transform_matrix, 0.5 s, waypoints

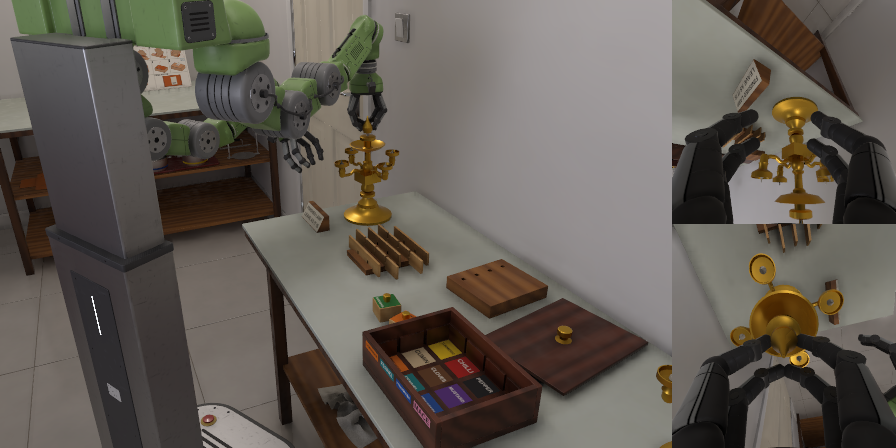R 687 -70 1060, 0 0 -100, -74 67 0, 24, tips 19 -19 146, 18 20 146, -18 6 142, -18 -6 142. L 614 88 937, 8 -55 -83, 99 13 1, 58, tips 18 37 147, 18 -37 147, -18 -37 147, -18 37 147. Base. Camera -650 -1003 1495, 71 56 -42, 61 -79 -2
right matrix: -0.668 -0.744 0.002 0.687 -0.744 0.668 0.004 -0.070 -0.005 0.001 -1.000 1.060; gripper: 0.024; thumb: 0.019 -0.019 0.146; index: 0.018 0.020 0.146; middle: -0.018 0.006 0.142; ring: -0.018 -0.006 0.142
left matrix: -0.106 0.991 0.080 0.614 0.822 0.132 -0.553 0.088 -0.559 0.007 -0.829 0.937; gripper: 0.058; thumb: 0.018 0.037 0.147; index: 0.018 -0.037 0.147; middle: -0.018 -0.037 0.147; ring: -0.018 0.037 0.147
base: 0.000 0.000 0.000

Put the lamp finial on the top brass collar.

right matrix: -0.668 -0.744 0.003 0.687 -0.744 0.668 0.004 -0.071 -0.005 0.000 -1.000 1.059; gripper: 0.009; thumb: 0.019 -0.003 0.140; index: 0.018 -0.004 0.136; middle: -0.018 -0.002 0.138; ring: -0.018 0.003 0.138
left matrix: -0.106 0.991 0.080 0.614 0.823 0.132 -0.552 0.088 -0.558 0.007 -0.830 0.937; middle: -0.018 -0.036 0.147
